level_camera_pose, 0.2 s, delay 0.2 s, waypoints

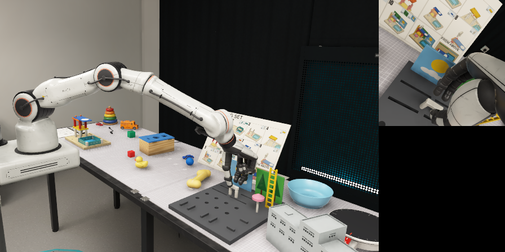R 193 507 1123, 0 100 0, 76 0 65, 27, tips 21 42 177, 34 91 178, 9 91 178, -14 57 94, -30 55 84. Base. Camera 587, 1 25 97, 100 -3 0
R548627531500600500576500565027t500500500i500500500m500500500r500500500l500500500 B500500500

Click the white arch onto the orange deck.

R548632531499600500576500565027
